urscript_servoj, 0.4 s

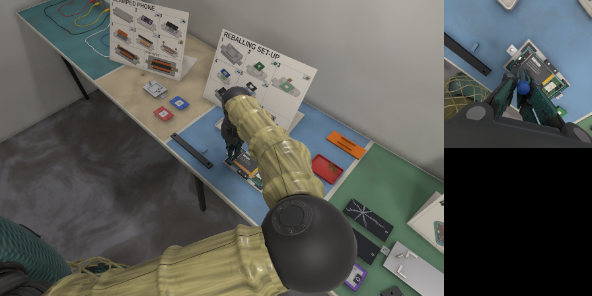R joints 133 49 35 106 -67 -65 -150, 718 -347 96, 0 0 -100, 15 -99 0, 8. Torso joints 547. Base. Camera 218 -550 856, 52 26 -81, 44 -90 -1
servoj([2.3229, 0.8500, 0.6096, 1.8510, -1.1778, -1.1403, -2.6154])
rq_move(236)
set_torso([0.547])
set_base([0.000, 0.000, 0.0000])

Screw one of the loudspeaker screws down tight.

servoj([2.3006, 0.8784, 0.6478, 1.8485, -1.2033, -1.1695, -2.7947])
rq_move(240)
set_base([0.000, 0.000, -0.0002])
